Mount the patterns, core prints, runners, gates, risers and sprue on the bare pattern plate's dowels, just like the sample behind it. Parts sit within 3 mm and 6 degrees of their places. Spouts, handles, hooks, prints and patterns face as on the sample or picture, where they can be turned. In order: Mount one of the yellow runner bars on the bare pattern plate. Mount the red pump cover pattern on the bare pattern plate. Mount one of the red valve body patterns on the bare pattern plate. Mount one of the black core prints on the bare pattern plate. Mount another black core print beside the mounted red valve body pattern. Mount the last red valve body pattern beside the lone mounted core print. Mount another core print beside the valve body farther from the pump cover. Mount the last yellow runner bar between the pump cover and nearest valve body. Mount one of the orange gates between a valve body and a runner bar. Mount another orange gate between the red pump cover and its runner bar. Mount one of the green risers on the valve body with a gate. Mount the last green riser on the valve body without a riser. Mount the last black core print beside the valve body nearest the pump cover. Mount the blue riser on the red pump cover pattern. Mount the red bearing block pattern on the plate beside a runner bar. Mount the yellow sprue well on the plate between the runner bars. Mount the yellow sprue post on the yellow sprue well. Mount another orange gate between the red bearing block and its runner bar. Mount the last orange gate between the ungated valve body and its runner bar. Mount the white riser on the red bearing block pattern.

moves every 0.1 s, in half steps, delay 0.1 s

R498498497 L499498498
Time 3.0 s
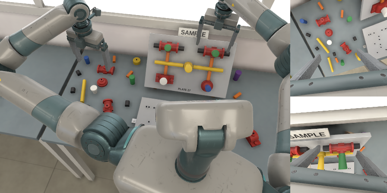C556 R572685437500600500591500459128e611630362 L441679410500600500591500459128e373637365

R500492497
R502484496
R502468496
R501454494
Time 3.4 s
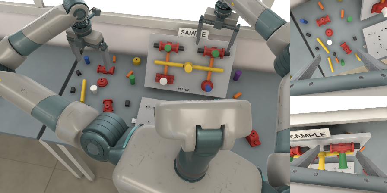C556 R572683437500600500591500459128e610629362 L441679410500600500591500459128e373637365

R499442496
R500438497
R500444497
R502456496
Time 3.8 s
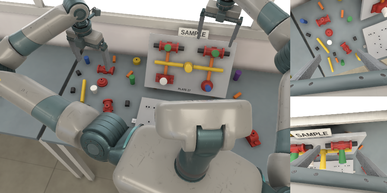C556 R572674437500600500591500459128e608624362 L441679410500600500591500459128e373637365

R502472496
R502484496
hold
hold
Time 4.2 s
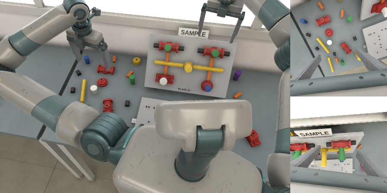C556 R572670437500600500591500459128e607622362 L441679410500600500591500459128e374637365

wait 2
R501498494
R502496493
hold
R502496493
hold
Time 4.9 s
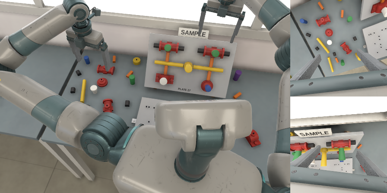C556 R572670437500600500591500459128e608621361 L441679410500600500591500459128e373637365

hold
hold
B499502501
B494509505
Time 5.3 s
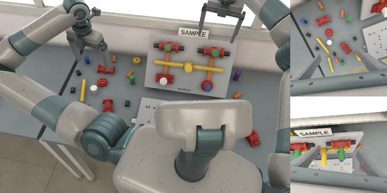C556 R572670437500600500591500459128e607621361 L440679410500600500591500459128e373637364

B488520510
B482530515
B476538520
B471545524
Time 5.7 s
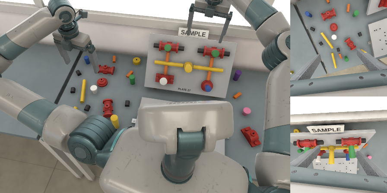C556 R551670437500600500593500463128e590621364 L421679404500600500593500463128e355638356

B468550526
B467553528
B466554529
B466554528
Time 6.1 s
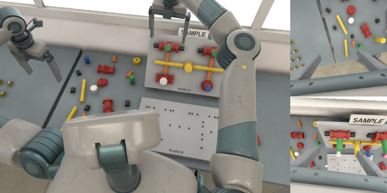C556 R509670436500600500596500471128e555621365 L383679392500600500596500471128e322637338

B468551526
B471546524
B475539522
B480531517
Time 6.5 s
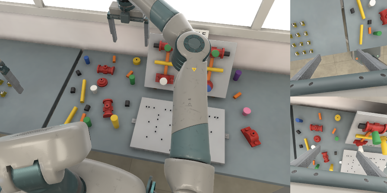C556 R473670431500600500598500478128e524621364 L350679378501600500598499478128e294637321

B486522512
B492513507
hold
hold
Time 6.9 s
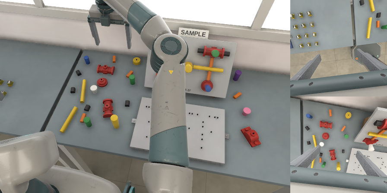C556 R462670429500600500598500480128e514622364 L340679373500600500598500480128e285636314

L503498498
hold
hold
hold
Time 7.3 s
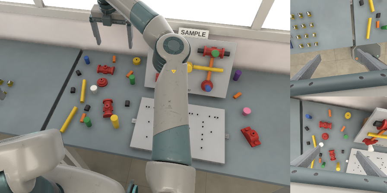C556 R462670429500600500598500480128e514621364 L340679373500600500598500480128e285637314

hold
hold
hold
hold
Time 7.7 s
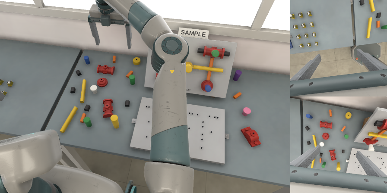C556 R462670429500600500598500480128e514621364 L340679373500600500598500480128e285637314

hold
hold
R502494496 L505494496
R502492496 L512492496
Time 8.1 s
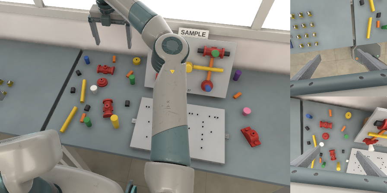C556 R462670429500600500598500480128e514621364 L340679373500600500598500480128e285637314

R494496499503496500500 L535494494500502500500
R483504500504490499500 L560502493500504500500e514472532
R466518505509480498500 L590518490500506500500e522456546
R452534509512470499500 L612534489500508500500
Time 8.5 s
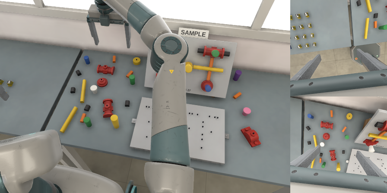C556 R459670430500600502599500485128e512622364 L348679372500600500598500479128e287632318

R437552512514462499500 L622550489500510500500
R431566515517458500460 L624560489502510499460e546452581
R425580517518458501460 L623568487500508497460
R425590517520458503460 L620574487500508497460
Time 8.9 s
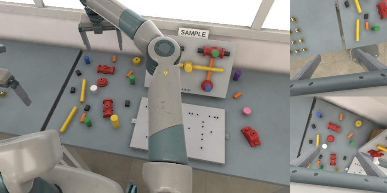C556 R448681432499599511600500508099e508627365 L369689371499600500596501474128e294623331

R432598513518462504460 L618578487500508497500
R443602510515466504460 L614584489500508497500
R460606507510476503460 L607590489500508497460
R477606502507486502478 L596596491500508497460e587502599
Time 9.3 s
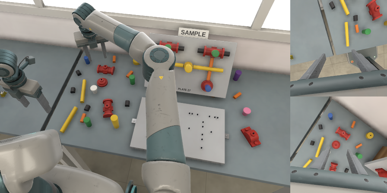C556 R437698435495598519596500528048e506638367 L388703370499600500595501469084e308618350

R490606500 L571602491500506497460e571518581
R496602498 L548602494502504499478e555540566
R500596497 L524598495e526568545
R499586496 L510592497502500499500e507578530
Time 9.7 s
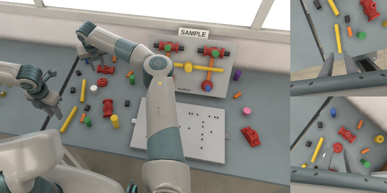C556 R436716435494598520595500531037e506648367 L397720369499600500594501467033e319623362

R500574497 L503580498e502568519
R502562496 L502568499e506552515
R503546498 L503550498e507532512
R505532496 L503534498
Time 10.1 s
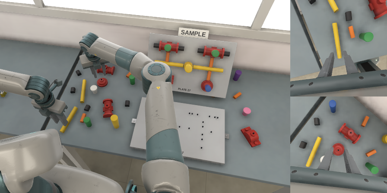C556 R436728435494598520595500531037e505655366 L397733369500600500594500467033e320633365

R502516496
L500506497
hold
hold
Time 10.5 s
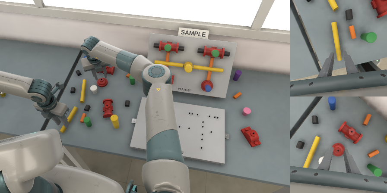C556 R436731435494598520595500531037e505656366 L397736369500600500594500467033e320634366

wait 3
L503496498
hold
L502496496
hold
hold
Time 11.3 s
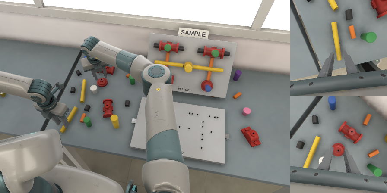C556 R436731435494598520595500531037e505656366 L397735369500600500594500467033e320634366

hold
R500506500500498500500 L502508499
R500514503 L503520500
R500524503 L503530500
R500526500 L502532499
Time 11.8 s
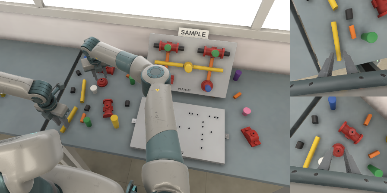C556 R436733436494598520595500531037e504658366 L398738369500600500594500467033e321636367

R502522499 L502528499
R500516497 L500520497e498524501
L500512497e497520500
hold
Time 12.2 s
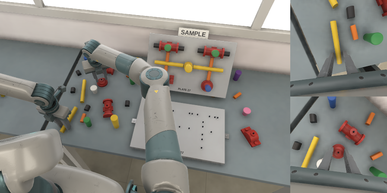C556 R435736436494598520595500532037e503660366 L398742369500600500594500467033e321639367

hold
R502498496500500500463 L502498499500500500467
L503498498
hold
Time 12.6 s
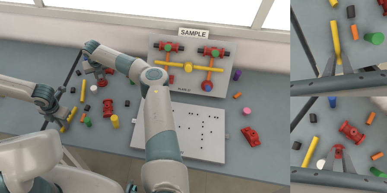C556 R435736436494598520595500532021e503660366 L398743369500600500594500467017e321640367

hold
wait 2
R503484498 L500492497
R505468496 L500484497
R513448490 L502472499
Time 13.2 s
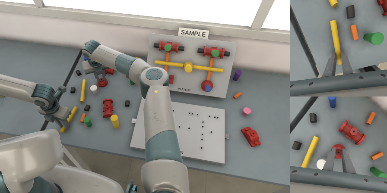C556 R436736436494598520595500532021e504659366 L398742369500600500594500467018e321639367

R525438476 L503460498
R550444457 L505448496
R576458438 L508440497500502500500
R595476423 L520436497500508500500
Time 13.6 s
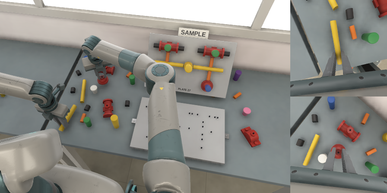C556 R440727432494598521595499531021e516653366 L398736369500600500594500467018e319635365

R607488412 L538432497500514500500
R610498407 L566432498500526500500e558450534
R612500406 L587436499501534502500e587444549
R613500405 L606444501501542502500
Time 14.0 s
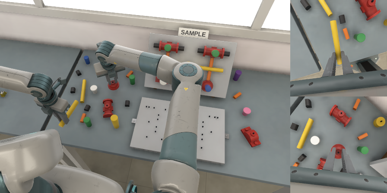C556 R458725418494598521595499532021e539652361 L405725369500600500591500458018e327627370

R613498405 L614452499500546500500
R613498405 L619464498500548500500
R612500406 L619476495500548500500
R612500406 L620488497500548500500
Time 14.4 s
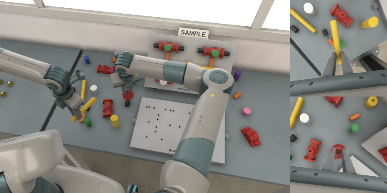C556 R477725403493598521595500532021e560651351 L424717370499600500576501435018e347621380

R612500406 L620494497499548498500e626492538
R612500406497500500500 L620496500500548497500e623496530
R612500406 L619496498502548499500
R609500405 L619498498502548499500
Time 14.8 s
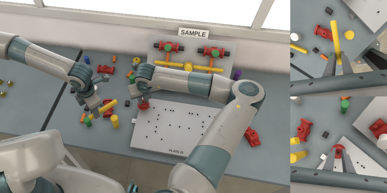C556 R496725387493598520595500532021e579651337 L444716370499600500555500416018e369620385

R609498405 L619498498502550499500
R610498407 L617498499499548498500
R609498408 L617498499499548498500
R607500407 L617498499502548499500e610516500
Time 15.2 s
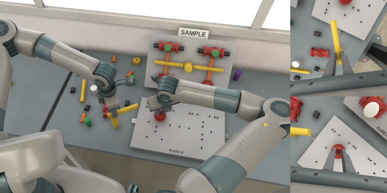C556 R515725372493598520595500532021e596651316 L465716370499600500529500404018e389623388

R607500407 L616500498502548499500e611516494
R607498407 L616504498502548499500e610520490
R607498407 L613516497502548499500e606534488
R604498409 L603536500500542497500e598544487
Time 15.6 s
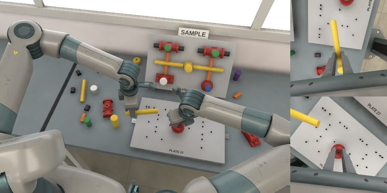C556 R534725357493598520595500532021e608650290 L485717370499600500501500400018e408626386

R601500414 L586556501500536497500
R586504425 L558570501500524497500
R566508441 L534576499502516499500
R541516462 L513566500
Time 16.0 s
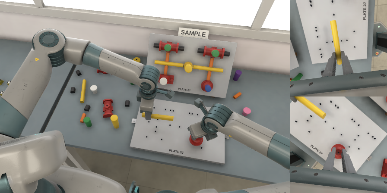C556 R551726343493598520595500532021e612649266 L499726371499600500481499402018e420635385

R520520480 L503552500
R507516492 L498530501
R502508496
hold
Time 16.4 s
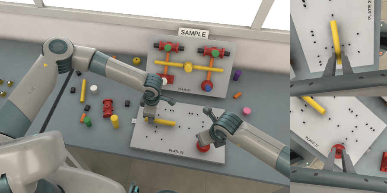C556 R555729340493598519595500532021e612650262 L500735371499600500479500402018e421640385

L498498497
hold
hold
R497498500
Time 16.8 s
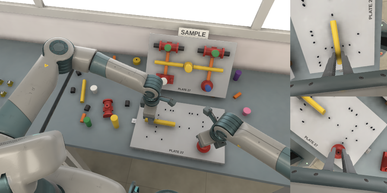C556 R555729339493598520595500532021e612650261 L500735371499600500479500402018e421640385

hold
R494498502 L494498499
R492498503
L494498499
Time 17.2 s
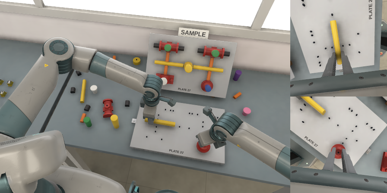C556 R554729340493598520595500532021e612650262 L500735371499600500479500402018e421640385

hold
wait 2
R495496494 L496498498500500497500
R491498492500502500500 L496500498499500496500
R491498492
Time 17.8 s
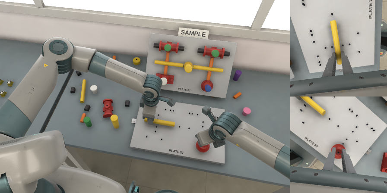C556 R554729340493598520595500532021e612650262 L500735371500600500479500402018e420640385

R492500493 L497502500
R496504495 L499506498
R498510497 L499510498
R499514498 L499514498
